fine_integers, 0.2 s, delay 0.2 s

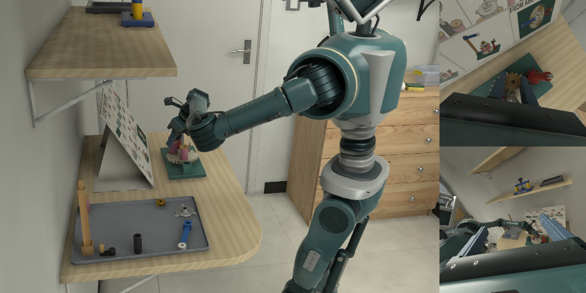R 355 -270 572, 27 96 -7, 95 -28 -12, 110. L 585 149 86, 50 1 -87, 2 -100 0, 30. Base. Camera -305 1224 729, 49 -76 -43, -83 -56 4
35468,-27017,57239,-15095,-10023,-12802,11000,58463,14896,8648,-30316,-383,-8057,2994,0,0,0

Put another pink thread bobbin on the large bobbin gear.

35448,-27025,57267,-15090,-10021,-12804,11000,58451,14890,8439,-30313,-379,-8067,4495,-28,4,1
